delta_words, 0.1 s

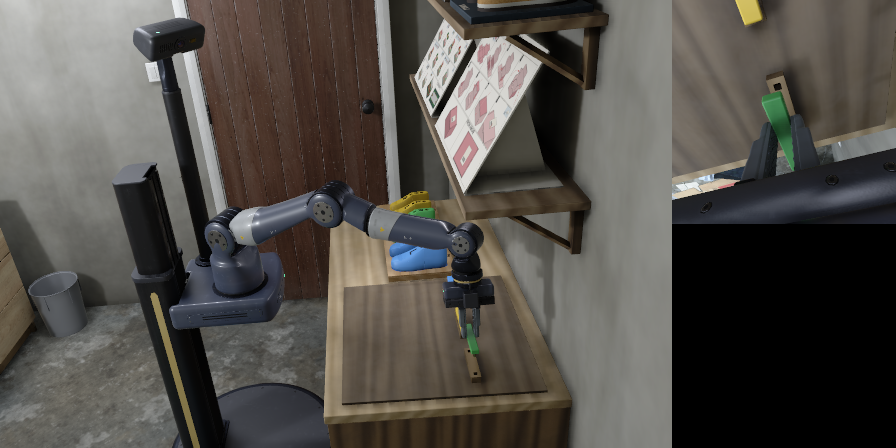R 221 910 1170, 0 98 -21, 100 -1 -1, 17. Base. Camera 1005, -5 45 89, 99 10 0

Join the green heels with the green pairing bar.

R left 1 up 34 away 37 tipaway 0 close 16 B500500500
